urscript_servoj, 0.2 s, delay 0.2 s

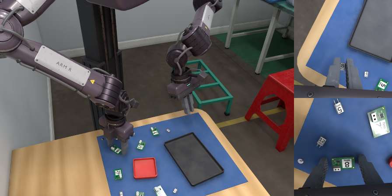R joints -1 71 -52 110 -45 -37 -163, 237 -332 13, -1 -6 -100, 100 -3 0, 54. L joints 45 0 -81 78 -74 -62 -42, 393 -105 97, 32 -2 -95, -25 -97 -7, 10. Torso joints 880. Base. Camera 653 -763 715, -43 64 -63, 83 56 0
servoj([-0.0134, 1.2384, -0.9063, 1.9185, -0.7862, -0.6534, -2.8468]) # right
rq_move(130) # right
servoj([0.7935, -0.0042, -1.4167, 1.3700, -1.2989, -1.0850, -0.7301]) # left
rq_move(232) # left
set_torso([0.880])
set_base([0.000, 0.000, 0.0000])

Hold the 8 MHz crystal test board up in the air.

servoj([-0.0150, 1.2378, -0.9078, 1.9174, -0.7803, -0.6536, -2.8495]) # right
rq_move(163) # right
servoj([1.0076, 0.0951, -1.6481, 1.6344, -1.1362, -1.0629, -1.1039]) # left
rq_move(239) # left
set_base([0.000, 0.000, 0.0001])
